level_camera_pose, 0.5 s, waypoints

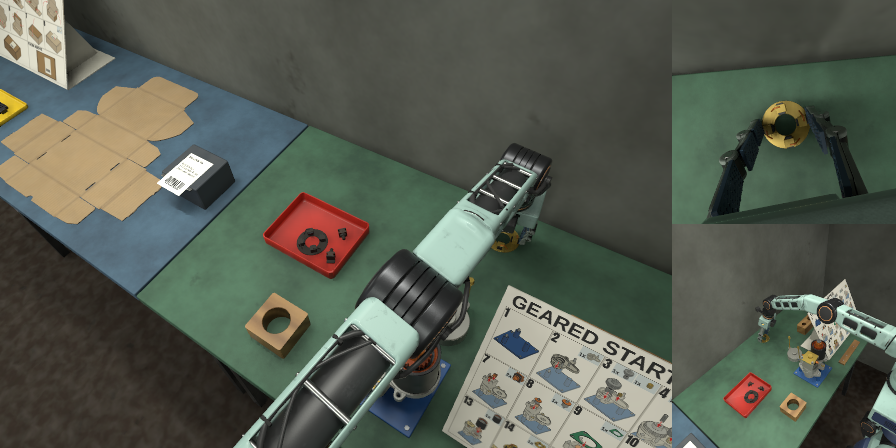R 272 841 603, 13 95 27, 91 0 -42, 63. Base. Camera 1719, -8 79 61, 100 10 0
R568710401513595527591500458063 B500500500

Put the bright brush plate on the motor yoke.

R566701398512595527592500461053
